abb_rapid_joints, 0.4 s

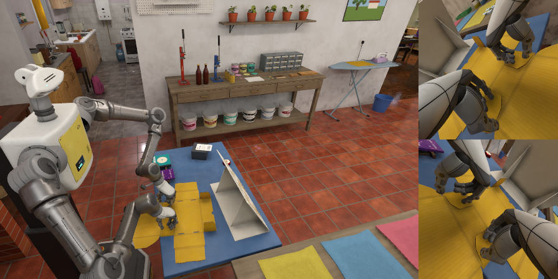R joints 33 41 -81 119 12 -71 67, 446 -88 810, -15 -10 -98, 89 41 -17, 20, tips 16 33 134, 25 68 135, 6 69 135, -11 69 131. L joints 62 39 -113 118 13 -62 99, 447 58 810, -14 10 -98, -89 42 17, 30, tips 12 -10 134, 25 -68 136, 6 -42 120, -11 -42 117. Torso joints 833. Base. Camera 570 -867 1821, 11 83 -54, 99 -13 0
T_ROB_R: MoveAbsJ [33.0,41.1,-80.7,119.2,12.3,-71.4,66.7], vmax, fine, tool0;
T_ROB_R: g_MoveTo 19.8;
T_ROB_R: Set_thumb [15.6,32.6,134.0];
T_ROB_R: Set_index [24.6,67.8,134.9];
T_ROB_R: Set_middle [6.1,69.3,135.2];
T_ROB_R: Set_ring [-11.2,69.2,131.3];
T_ROB_L: MoveAbsJ [61.8,38.6,-113.3,117.8,12.6,-62.0,99.1], vmax, fine, tool0;
T_ROB_L: g_MoveTo 29.5;
T_ROB_L: Set_thumb [11.9,-9.7,133.5];
T_ROB_L: Set_index [25.2,-68.4,135.8];
T_ROB_L: Set_middle [5.6,-42.4,120.1];
T_ROB_L: Set_ring [-11.2,-42.2,117.2];
Set_torso [832.7];
Set_base [0.0,0.0,0.0];

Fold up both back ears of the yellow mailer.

T_ROB_R: MoveAbsJ [33.0,41.1,-80.7,119.1,12.4,-71.4,66.7], vmax, fine, tool0;
T_ROB_R: g_MoveTo 21.3;
T_ROB_R: Set_thumb [15.8,32.5,134.0];
T_ROB_R: Set_index [24.9,70.7,136.1];
T_ROB_R: Set_middle [6.0,69.2,135.1];
T_ROB_L: MoveAbsJ [61.8,38.6,-113.4,117.8,12.7,-62.0,99.0], vmax, fine, tool0;
T_ROB_L: g_MoveTo 23.9;
T_ROB_L: Set_thumb [11.6,-9.5,133.3];
T_ROB_L: Set_index [24.5,-69.0,135.2];
T_ROB_L: Set_middle [6.3,-27.7,99.6];
T_ROB_L: Set_ring [-8.2,-24.5,96.1];
